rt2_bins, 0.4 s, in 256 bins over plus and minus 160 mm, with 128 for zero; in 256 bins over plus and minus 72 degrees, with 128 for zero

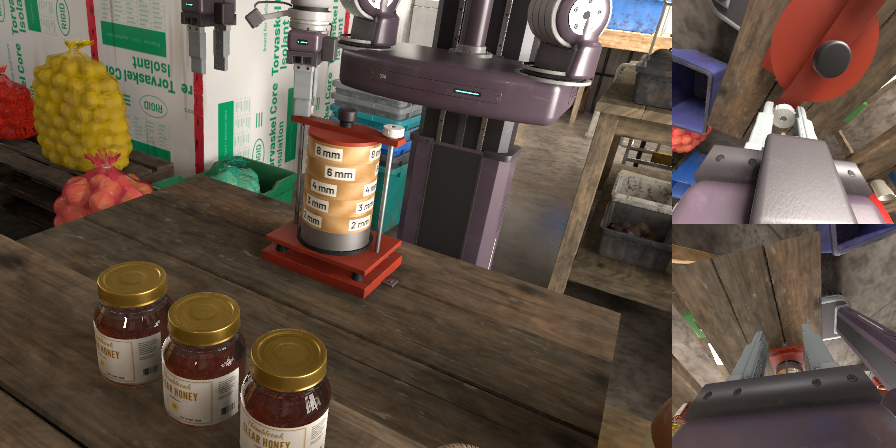R 304 -388 1057, 0 0 -100, -100 0 0, 50. L 337 -148 1031, 0 0 -100, 92 38 0, 31. Base. Camera 1095 343 1241, -80 -43 -42, -51 86 9

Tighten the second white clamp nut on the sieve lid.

0 128 128 128 128 128 128 119 128 128 128 128 128 118 252 128 128 128
